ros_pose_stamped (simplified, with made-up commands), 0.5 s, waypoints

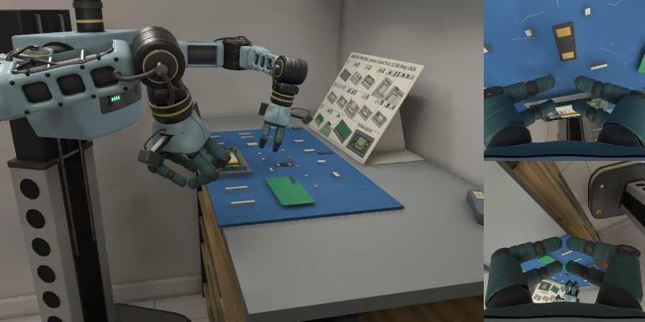R 418 -321 139, 7 33 -94, -98 19 0, 4, tips 19 -10 109, 19 10 109, -19 9 109, -19 -10 109. L 450 144 48, -25 -4 -97, 14 -99 1, 21, tips 19 19 109, 19 -18 109, -19 -19 109, -19 18 109. Base. Camera 651 -918 401, -23 91 -33, 97 24 -1
right_pose: {position: {x: 0.4180, y: -0.3206, z: 0.1390}, orientation: {x: -0.628, y: 0.759, z: 0.109, w: 0.134}}
right_gripper: {position: 0.0037}
right_thumb: {thumb_x: 0.0186, thumb_y: -0.0098, thumb_z: 0.1092}
right_index: {index_x: 0.0186, index_y: 0.0101, index_z: 0.1091}
right_middle: {middle_x: -0.0186, middle_y: 0.0095, middle_z: 0.1087}
right_ring: {ring_x: -0.0186, ring_y: -0.0103, ring_z: 0.1089}
left_pose: {position: {x: 0.4502, y: 0.1442, z: 0.0480}, orientation: {x: 0.990, y: 0.068, z: -0.127, w: 0.012}}
left_gripper: {position: 0.0212}
left_thumb: {thumb_x: 0.0185, thumb_y: 0.0191, thumb_z: 0.1091}
left_index: {index_x: 0.0186, index_y: -0.0183, index_z: 0.1087}
left_middle: {middle_x: -0.0186, middle_y: -0.0191, middle_z: 0.1088}
left_ring: {ring_x: -0.0186, ring_y: 0.0184, ring_z: 0.1089}
base: {forward: 0.0000, left: 0.0000, turn_left: 0.000}

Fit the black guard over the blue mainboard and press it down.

right_pose: {position: {x: 0.4180, y: -0.3207, z: 0.1389}, orientation: {x: -0.628, y: 0.759, z: 0.109, w: 0.134}}
right_gripper: {position: 0.0039}
right_index: {index_x: 0.0186, index_y: 0.0110, index_z: 0.1093}
right_middle: {middle_x: -0.0186, middle_y: 0.0095, middle_z: 0.1086}
right_ring: {ring_x: -0.0186, ring_y: -0.0104, ring_z: 0.1088}
left_pose: {position: {x: 0.4721, y: 0.1479, z: 0.0365}, orientation: {x: 0.977, y: 0.172, z: -0.127, w: 0.024}}
left_gripper: {position: 0.0216}
left_thumb: {thumb_x: 0.0186, thumb_y: 0.0193, thumb_z: 0.1092}
left_index: {index_x: 0.0186, index_y: -0.0182, index_z: 0.1088}
left_middle: {middle_x: -0.0186, middle_y: -0.0199, middle_z: 0.1086}
left_ring: {ring_x: -0.0186, ring_y: 0.0183, ring_z: 0.1090}
